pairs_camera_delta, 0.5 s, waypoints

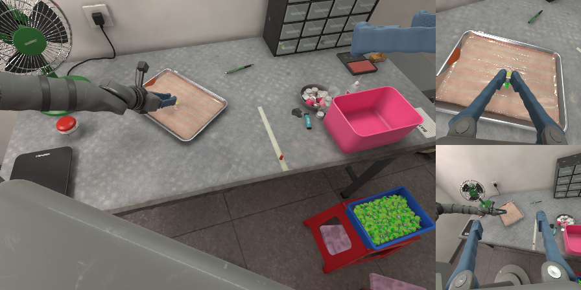R 217 -138 291, -55 -36 76, 83 -34 44, 124. L -170 -162 844, 41 -15 90, 83 46 -31, 10. Camera 664, 0 -55 -83

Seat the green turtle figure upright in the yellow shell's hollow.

R: position x=+0 y=+0 z=+0 | L: position x=+18 y=-13 z=+28 rotation rx=+0.1 ry=-0.4 rz=-0.5 grip=-1
